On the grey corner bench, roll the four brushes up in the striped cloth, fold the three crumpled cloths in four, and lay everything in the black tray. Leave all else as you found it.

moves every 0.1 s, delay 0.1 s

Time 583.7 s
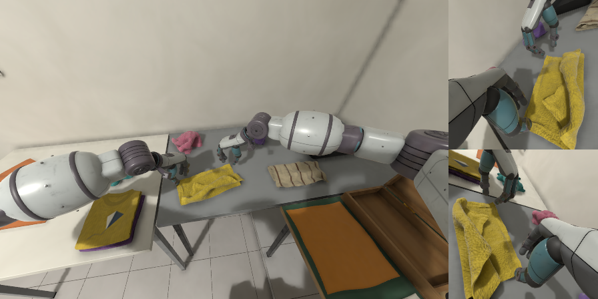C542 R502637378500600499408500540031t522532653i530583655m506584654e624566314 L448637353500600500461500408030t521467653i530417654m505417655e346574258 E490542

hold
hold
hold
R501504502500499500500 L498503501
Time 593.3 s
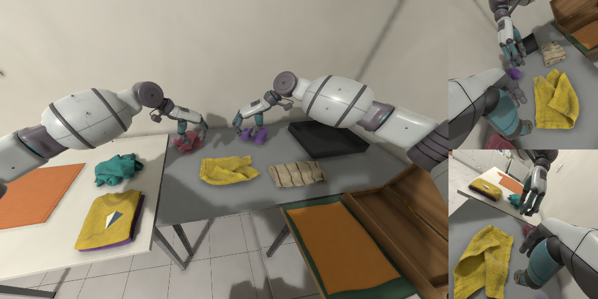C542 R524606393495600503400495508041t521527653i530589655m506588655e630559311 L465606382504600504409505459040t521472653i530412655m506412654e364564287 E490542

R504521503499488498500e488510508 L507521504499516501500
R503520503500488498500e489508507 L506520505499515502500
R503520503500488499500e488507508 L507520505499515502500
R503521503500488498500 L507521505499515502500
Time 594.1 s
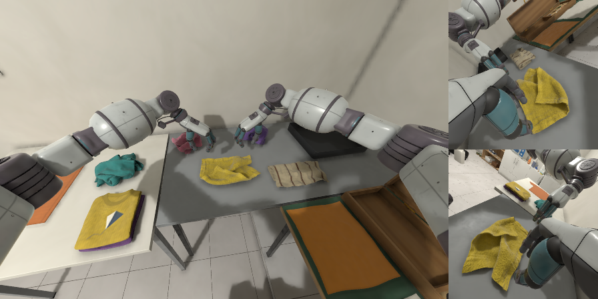C542 R527623395498600501404499472040t521527653i530588654m506588655e620566318 L470623385502600500400502505040t521472653i530412655m506412654e380572298 E490542

R501524503500488499500 L506523504499515502500
R500526502500487499500e483507509 L506525504499516501500
R500526502500487499500e482506509 L506526504500515501500
R500524503500489499500 L504525504500513501500
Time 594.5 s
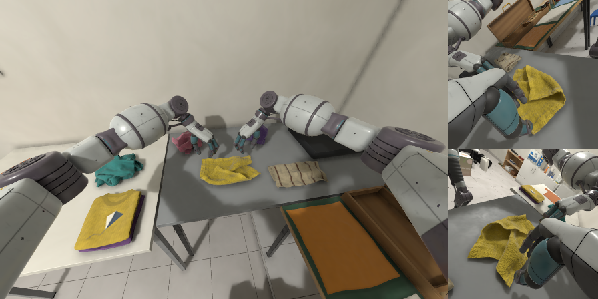C542 R527634396499600500411500455040t521527653i530588654m506588655e612570322 L473633387501600500404501527040t521472653i530412655m506412654e390576303 E490542

R500521503500491500500 L503520503500511501500
R500516501500493500500 L503516502500508500500
R499510501500495500500 L502511501501505500500
R500505500 L500505500e502499502
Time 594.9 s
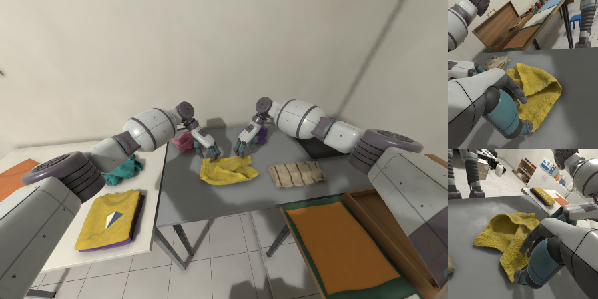C542 R527642397499600500417499444040t521527653i530588654m506588655e606573324 L474642388501600500409501541040t521472653i530412655m506412654e399579307 E490542

L500501500500501500500e501496502
hold
R500500500
R500502500 L501501500
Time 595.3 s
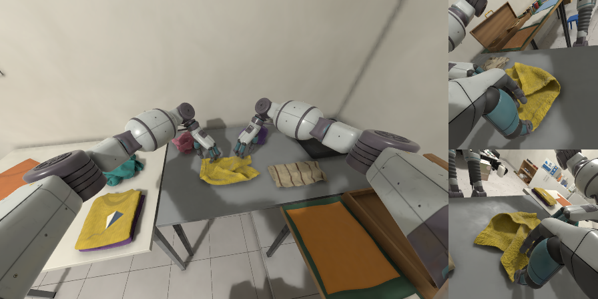C542 R527643398499600500418499443040t521527653i530588654m506588655e605574325 L474643388501600500409501543040t521472653i530412655m506412654e400579307 E490542

R500503500 L501503500
R500506500 L501506500
R500509500 L502509500500500499500
R500511500499500501500 L502511499
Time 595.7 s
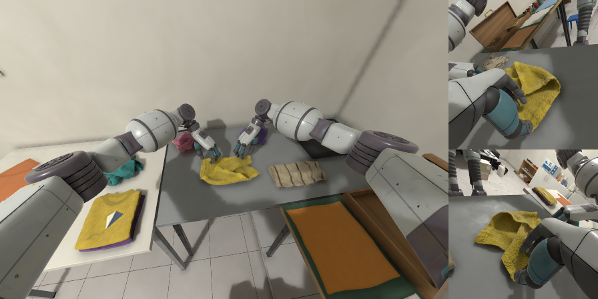C542 R527644398499600500418499443040t521527653i530588654m506588655e605575325 L475644388501600500409501542040t521472653i530412655m506412654e400579307 E490542

R500510501 L502511499499500499500
R500509500499500501500 L502509500499500499500
R499507500 L502506500
R500505500 L501504500
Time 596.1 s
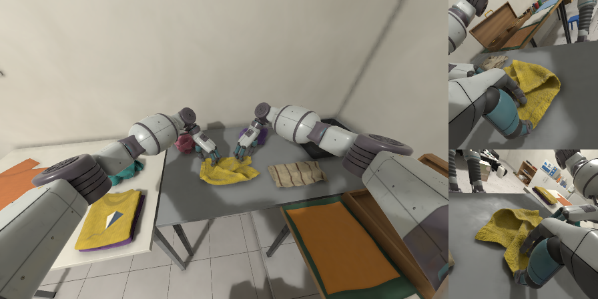C542 R527649397498600498418497443040t521527653i530588654m506588655e603577324 L476649388502600499410503543040t521472653i530412655m506412654e402582307 E490542

hold
hold
Ri499500501
L499500500500500499500
hold
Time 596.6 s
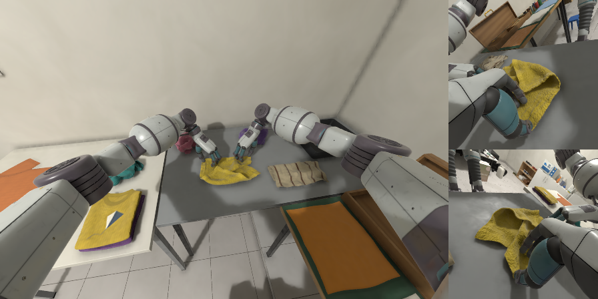C542 R527649398498600498418497443040t521527653i530588654m506588655e603578325 L476649388502600499410503543040t521472653i530412655m506412654e402582307 E490542

Rm500500499 L500500500500500500500
hold
L500501500
R500502500 L500502500
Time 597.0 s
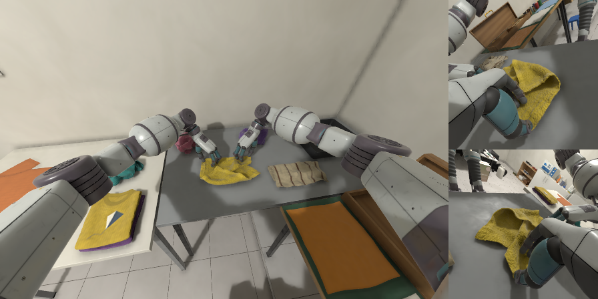C542 R527649398498600498418497443040t521527653i529588655m506588654e603578325 L476649388503600499410503543040t521472653i530412655m506412654e402583307 E490542

L500503500
R500503500i500501500m500501501 L500503501
L500504501
L500504500
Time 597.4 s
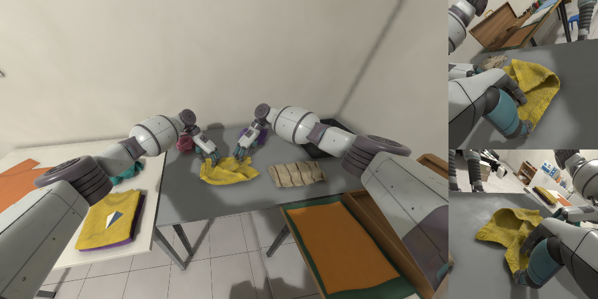C542 R527649397498600498418497443040t521527653i529587655m506588654e603578325 L476650388503600499410503543040t521472653i530412655m506412654e402583307 E490542

Ri501501500 L500504500
Li499500499
hold
Ri500502500
R501502501 Li500499500
Rt500503500i500498500m500498500 Lt500498500i500500501m500502500
R499503500t500506500i500496500m500495500 L501504500t500496500i500503500m500505500
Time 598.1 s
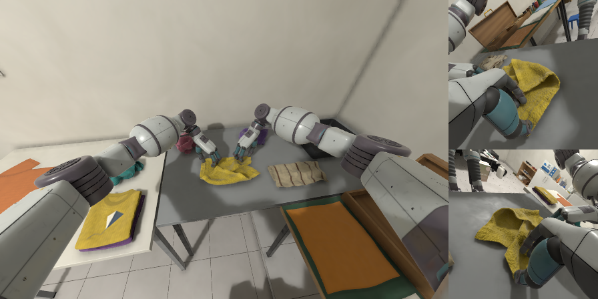C542 R527649398498600498418497443040t521527653i530588654m506588654e603578325 L476650388502600499410503543040t522472653i529412654m506412654e402583307 E490542

R498503499 L502504499i500504500
R498503499t500505500i500496500m500495500 L503503499t500496500i500505500m500505500
R499503499t500505500i500496500m500495500 L503503499t500496500m500505500
R499503499i500496500m500495500 L504504499t500496500i500504500m500505500
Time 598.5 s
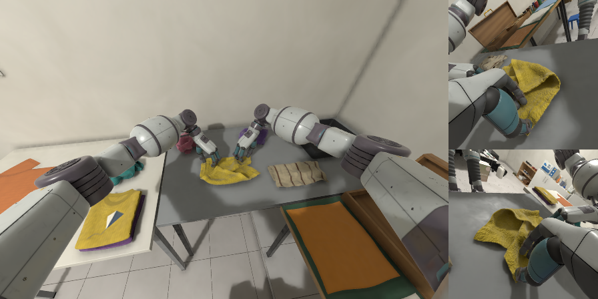C542 R526649397498600498418497443030t521533653i530584654m506583654e603578325 L477650388502600499410502543033t521469653i529416654m506417654e403583307 E490542

R499503499t500505500i500496500m500495500 L503503499t500496500i500505500m500505500
R498503499t500505500i500496500m500495500 L503503499t500496500m500505500
R498503499t500505500i500496500m500495500 L503503499t500496500i500504500m500505500
R498503499t500505500i500497501m500495500 L504503498t500496500i500505500m500505500
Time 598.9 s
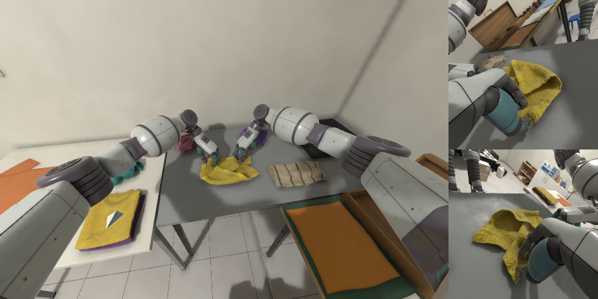C542 R525649396498600498418497443018t521539653i530579654m506578655e603578325 L478650388502600499410503543023t521465653i529421655m506423654e403583307 E490542

R499503499t500505500i500497501m500495500 L504504498t500495500i500504500m500505500
R499503499t500505500i500496500m500495500 L503503499t500495500i500504500m500505500
R499503499t500505500i500495500m500495500 L503503499t500495500i500504500m500505500
R498503499t500505500i500495500m500495500 L503504499t500495500i500504500m500505500
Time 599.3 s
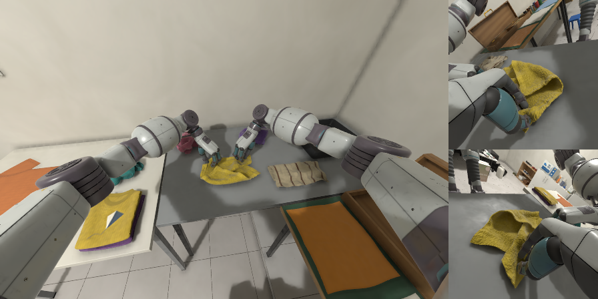C542 R524649396498600498418497443007t521545654i530573655m506572655e603578324 L479650387502600499409503542012t521460653i529427654m506430654e403584307 E490542

Rt500505500i500496500m500494500 L503503499t500495500i500504500m500505500
Rt500505500i500495500m500494500 Lt500494500i500504500m500505500
Rt500506499i500495500m500494499 L501504500t500494500i501505500m500505500
Ri500495500m500495500 Lt500498499i501505500
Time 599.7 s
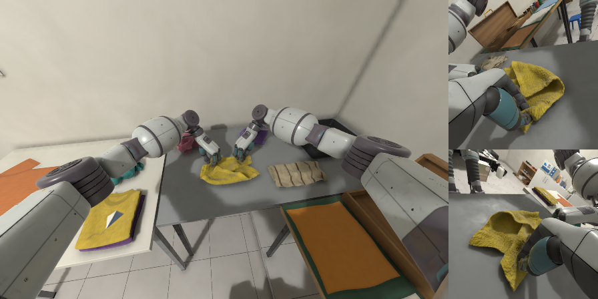C542 R523649395498600498418497443000t521551654i530567655m506565655e603578324 L480650387503600499410503542004t521457654i529431655m506435655e403584307 E490542

R501504501i500494499m500499499 Li500507499m500504499
Rt502517494i500489495m501495497 Li500507499m500502499
Rt503530488i499481491m501491495 Lt501485496i499507497m500504498
Rt505537482i499477488m501488494 Lt502471491i499514493m501508496
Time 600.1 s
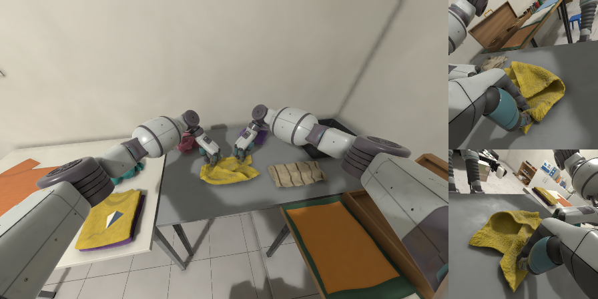C542 R523649395498600498418497443000t521552654i530564655m506562654e603579324 L480650386503600499410503543002t522459654i530435655m506438655e403584307 E490542

Rt505535483 Lt504460484i499521489m501512493
Lt504461484i499523489
Lm502513493
Lt506462483
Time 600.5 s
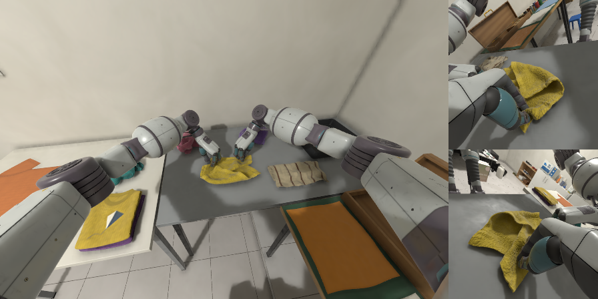C542 R523649395498600498418497443000t520554653i529565655m506560654e603579324 L480650386503600499410503543000t520455654i527433655m503437655e403584307 E490542

Li501525488
hold
hold
hold
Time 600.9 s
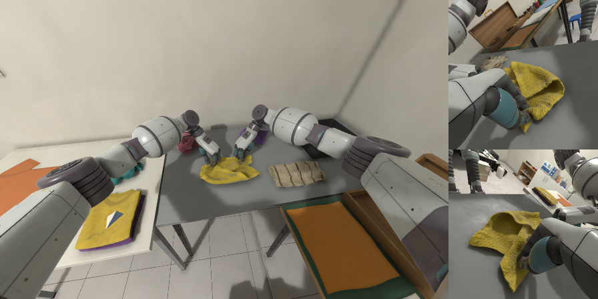C542 R523649395498600498418497443000t520554653i529565655m506560654e603579324 L480650387503600499410503542000t522455654i531434655m505437655e403584307 E490542

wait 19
R501501501500500500500t505530486i500480491m500493496
R501498502499501500500t503509495i501496497m500506499
R502495503498503501500t502483500i501516500m499523501
R502492503497504501500t502475501i501527501m500526501
R503492502496504501500t501476502i500522501
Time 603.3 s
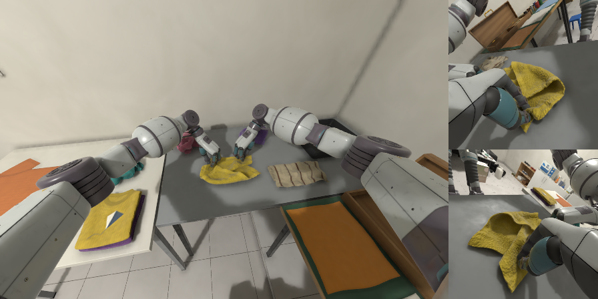C542 R524648395497600497417496445000t521553652i530569654m506569653e603578324 L480650386503600499410503542000t522455654i531434655m505437655e403584307 E490542

R503494503496503501500t500484500m501511500
R504498504497504501500
R504499505497504501500
R507501506497504501500
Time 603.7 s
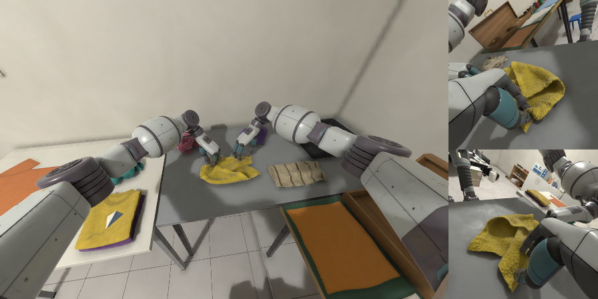C542 R525645396495600492414492450043t522527653i530590655m506590654e603578324 L480650386503600499410503542000t522455654i531434655m505437655e403584307 E490542

R507502507498504501500
R507503507498504500500
R506503506498504500500
R503504504
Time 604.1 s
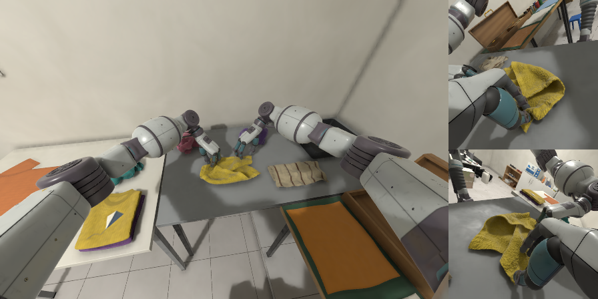C542 R528646399494599488411489455044t522526653i530590655m506591654e603579324 L480650386503600499410503542000t522455654i531434655m505437655e403584307 E490542

R501505502499501500500
R500506500
R500507500
R500507500
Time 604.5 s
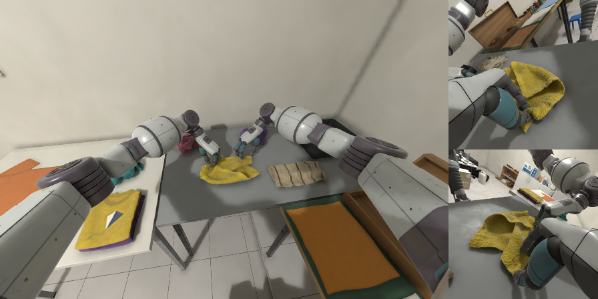C542 R529647399493599487410488458044t522526653i530590655m506591654e602579325 L480650386503600499410503542000t522455654i531434655m505437655e403584307 E490542

R499505501
hold
hold
R500501500
